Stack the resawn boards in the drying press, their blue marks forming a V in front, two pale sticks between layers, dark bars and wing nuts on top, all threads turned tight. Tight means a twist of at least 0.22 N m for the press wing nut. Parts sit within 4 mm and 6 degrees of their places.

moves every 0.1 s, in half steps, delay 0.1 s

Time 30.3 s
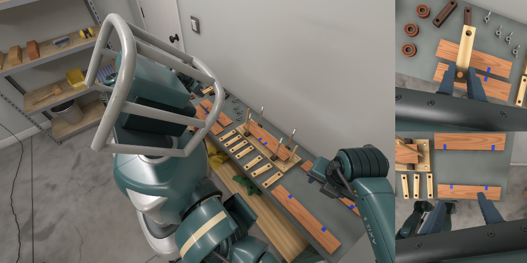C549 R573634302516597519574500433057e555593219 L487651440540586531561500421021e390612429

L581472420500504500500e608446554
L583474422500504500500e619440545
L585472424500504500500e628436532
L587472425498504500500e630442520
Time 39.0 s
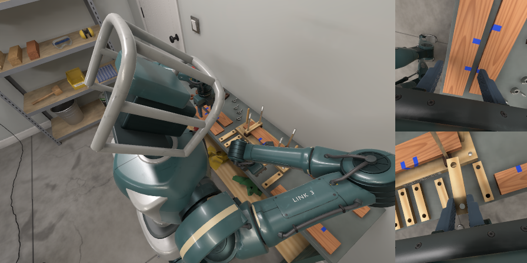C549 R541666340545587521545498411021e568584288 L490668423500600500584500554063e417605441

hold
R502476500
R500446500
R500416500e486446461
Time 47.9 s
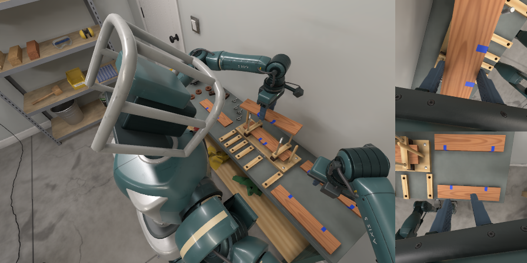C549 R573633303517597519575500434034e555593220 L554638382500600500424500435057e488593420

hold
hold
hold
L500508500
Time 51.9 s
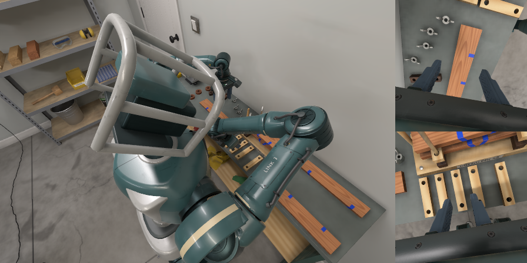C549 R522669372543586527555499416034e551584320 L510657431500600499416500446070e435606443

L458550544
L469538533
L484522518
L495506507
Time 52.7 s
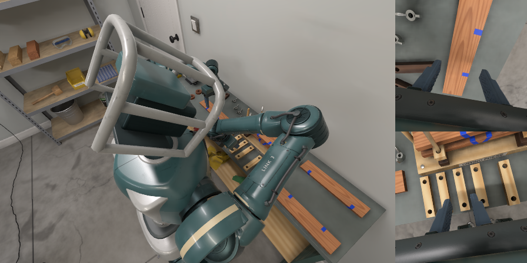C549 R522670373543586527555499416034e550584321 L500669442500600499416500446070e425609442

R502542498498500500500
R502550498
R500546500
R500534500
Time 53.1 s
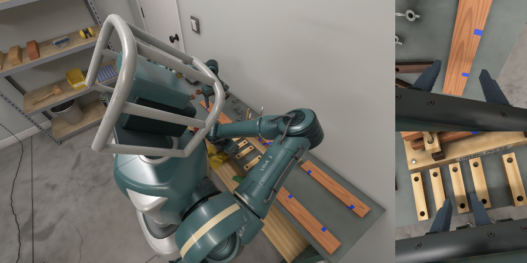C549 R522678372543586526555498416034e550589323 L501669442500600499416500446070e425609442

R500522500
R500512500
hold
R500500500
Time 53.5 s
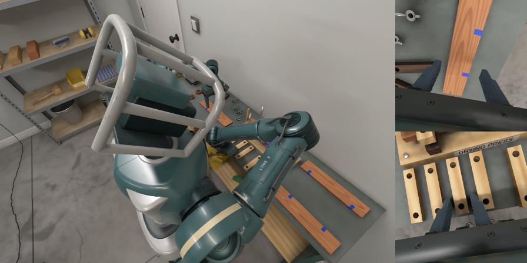C549 R522683372543586526555498416034e549592324 L501669442500600499416500446070e425609442

R500500500500500500466
hold
hold
hold
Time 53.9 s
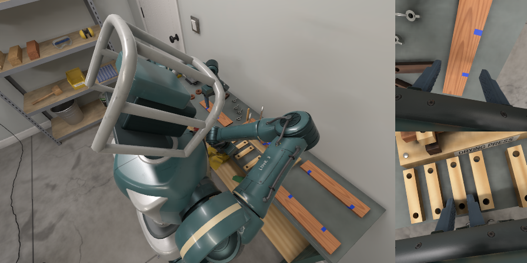C549 R522683372543586526555498416021e549592324 L501669442500600499416500446070e425609442

R500496500
R500480500
R500460500
R500442500e500458484
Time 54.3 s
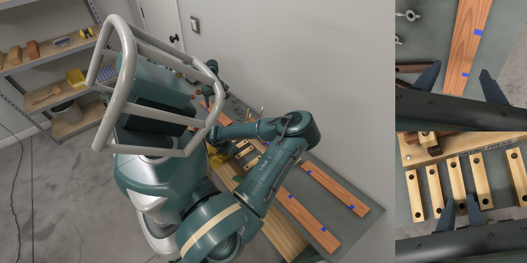C549 R522680373543586526555498416021e549591324 L501669442500600499416500446070e425609442

R500432500
R500438500
R500454500
R500474500
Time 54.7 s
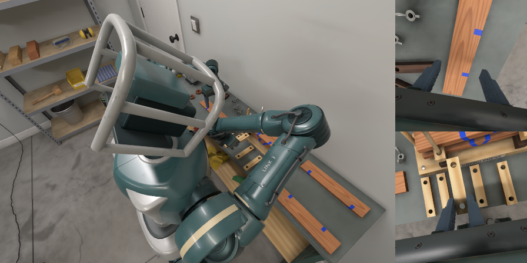C549 R522667372543586526555498416021e550583320 L501669442500600499416500446070e425609442

hold
hold
hold
R500476500
R500446502
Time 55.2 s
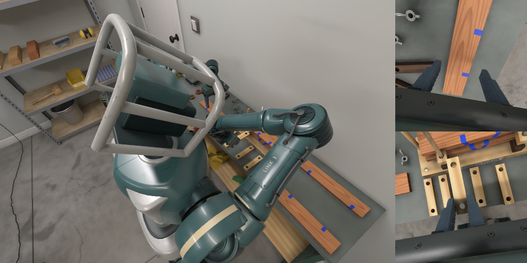C549 R522665372543586526555498416021e550581319 L501669442500600499416500446070e425609442

R500418502
R500400502
R501392508e493446465
R508398519
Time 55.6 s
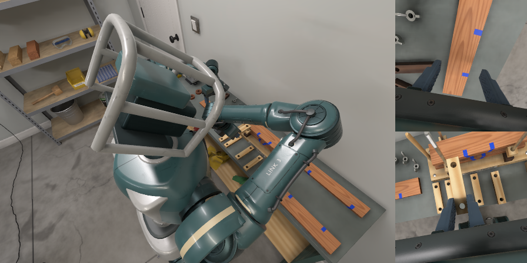C549 R522649373543586526555499416021e551574313 L501669442500600499416500446070e425609442

R535432547
R565470570
R582494579502500498500
R579502573
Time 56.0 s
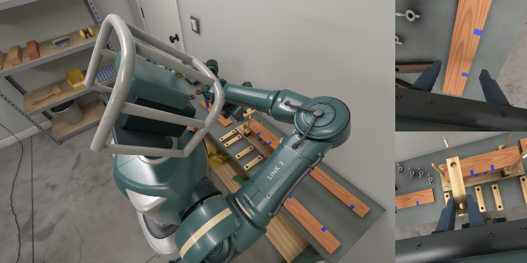C549 R529634381543587526554498416021e550570310 L500669442500600499416500446070e425609442

R559518551
R535530529
R515524515
hold
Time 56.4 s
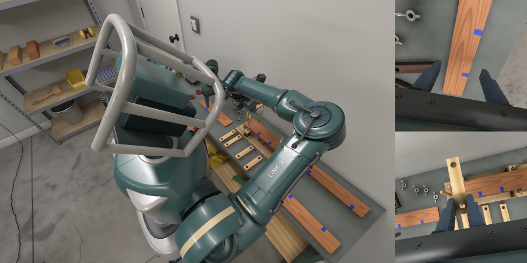C549 R542637392544586526554498416021e552575313 L501669442500600499416500446070e425609442

hold
hold
R498502498
R498504498
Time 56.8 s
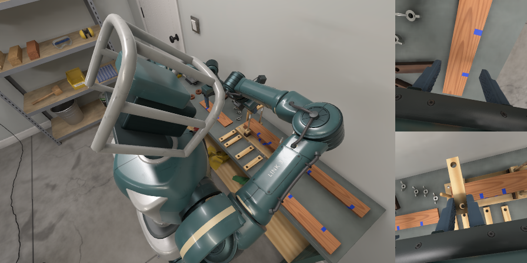C549 R543638393544586527555498416021e552576313 L501669442500600499416500446070e425609442

R498506498
R500506500
R500512500
R500514500
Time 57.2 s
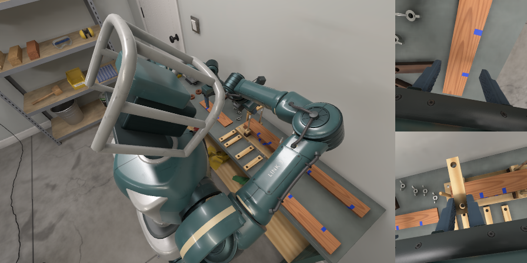C549 R542639393544586527555498416021e552576314 L501669442500600499416500446070e425609442

R500512500
hold
hold
hold
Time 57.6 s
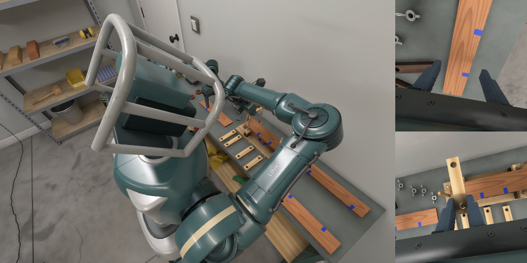C549 R542642393544586527555498416021e552577314 L501669442500600499416500446070e425609442

R500518498
R500538498
R500554500498498500500
R500558500
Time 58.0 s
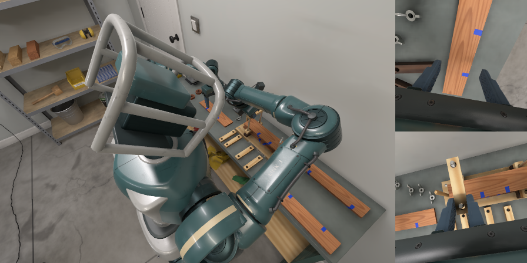C549 R542647392544586527555498416021e553579315 L501669442500600499416500446070e425609442

R500562500
R500560500
R500554500e497522514
R500548500
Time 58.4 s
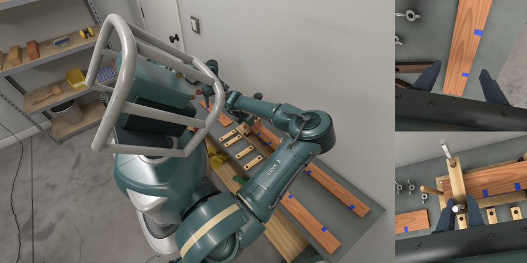C549 R542660392544586526555497417021e553585318 L501669442500600499416500446070e425609442

R500534500
R500522500
R500510500
hold
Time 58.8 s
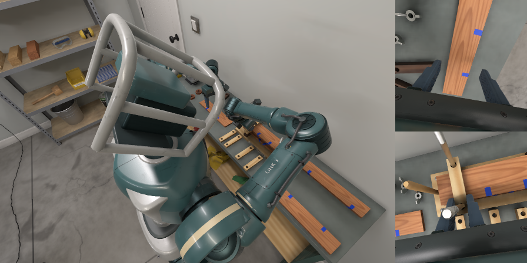C549 R543666392544586526555497417021e553589319 L501669442500600499416500446070e425609442

hold
R500500500500500498513
hold
hold
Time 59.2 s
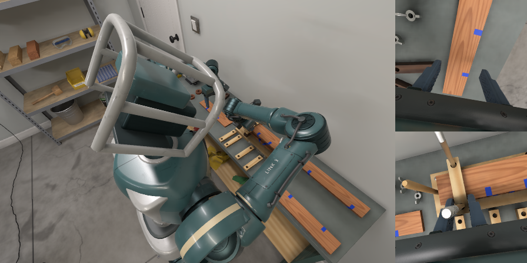C549 R542666392544586526555497417029e553589320 L501669442500600499416500446070e425609442

hold
R498496498
R494482497
R489462491
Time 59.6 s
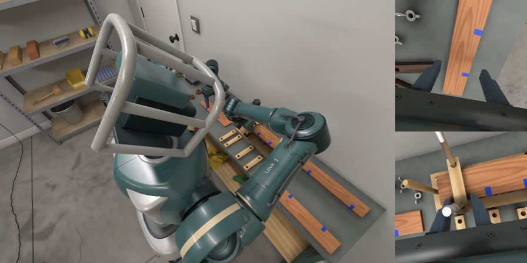C549 R542666392544586526555497417034e553589320 L501669442500600499416500446070e425609442

R482440484
R475432470500500502503
R471454448
R469488429
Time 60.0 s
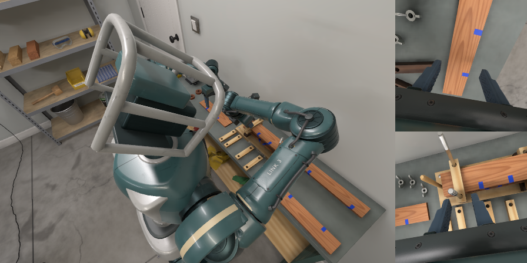C549 R538654388544586527555498417037e553582316 L501669442500600499416500446070e425609442

R471524422e510486477
R473548426
R476562434
R478564440
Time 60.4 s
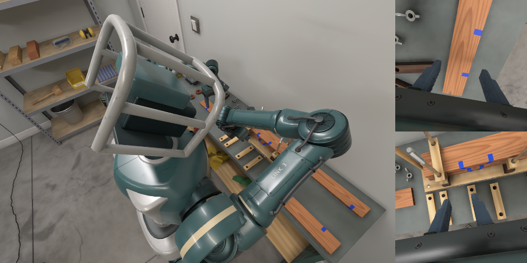C549 R531660372543586527555498417037e555579311 L501669442500600499416500446070e425609442

R484554453498502502500
R489538469
R495520484
hold
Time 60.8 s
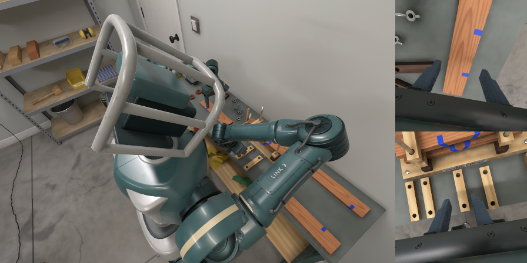C549 R528670364543586526555498416037e557584312 L501669442500600499416500446070e425609442

R500502500500500500500
hold
hold
R500522502
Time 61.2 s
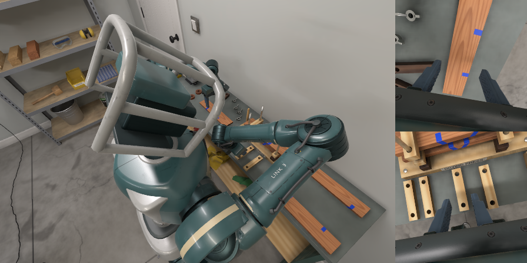C549 R528670363543586526555498416037e557585313 L501669442500600499416500446070e425609442

R498544502
R498552502
R500546500e494526519
R500534500
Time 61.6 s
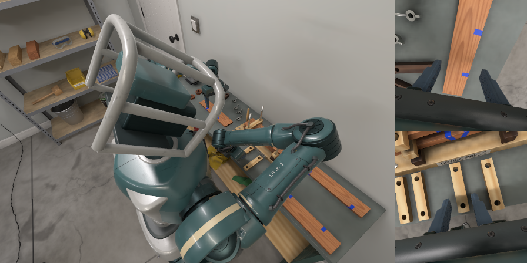C549 R528678364543586526555498416037e557590315 L501669442500600499416500446070e425609442

R500522500502500500500
R500512500
hold
hold
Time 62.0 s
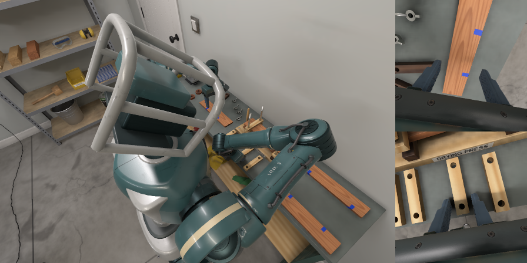C549 R528683364543586527555499416037e556593317 L501669442500600499416500446070e425609442

R500500500500500500463
hold
hold
hold
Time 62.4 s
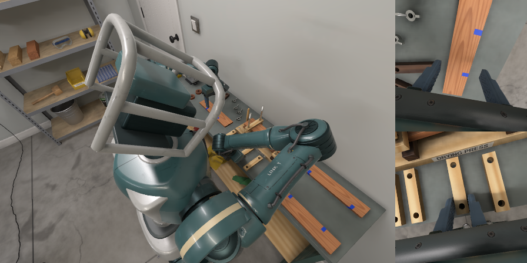C549 R528683364543586527555499416022e556593317 L501669442500600499416500446070e425609442

hold
hold
R500496500
R500480500
R500460500
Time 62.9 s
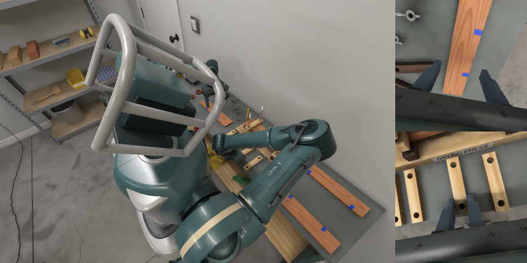C549 R528682364543586527555499416021e556593317 L501669442500600499416500446070e425609442

R500442500
R500432500
R500438500e496456480
R500452500
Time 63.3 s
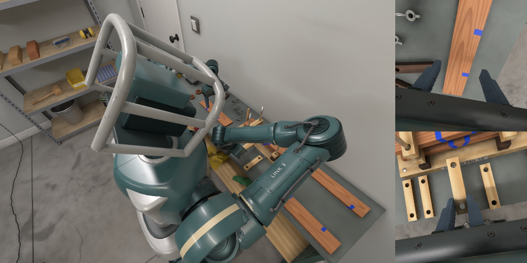C549 R528670364543586527555499416021e557586313 L501669442500600499416500446070e425609442

R500476500
R502492500
hold
hold
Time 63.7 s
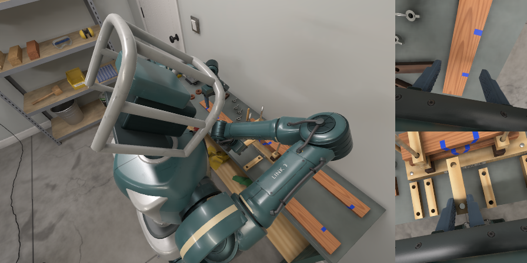C549 R528665364543586527555499416021e557581311 L501669442500600499416500446070e425609442

R500478500
R504452498
R517432484
R535424471
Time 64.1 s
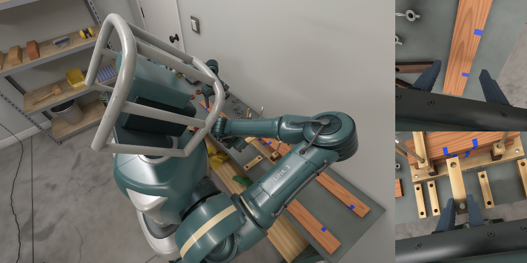C549 R528659363543586527555499416021e557579309 L501669442500600499416500446070e425609442

R559426466e525460407
R577436469
R591446481
R598452493
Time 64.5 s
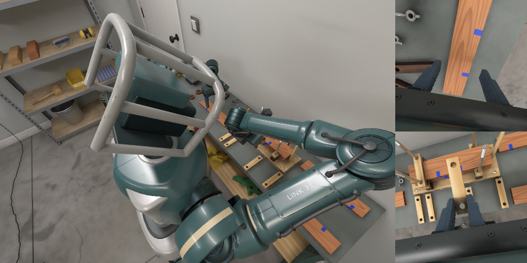C549 R541644356542586527555499416021e562571290 L501669442500600499416500446070e425608442

R599458505
R593468509500500498500
R571494509
R545516506e505510491
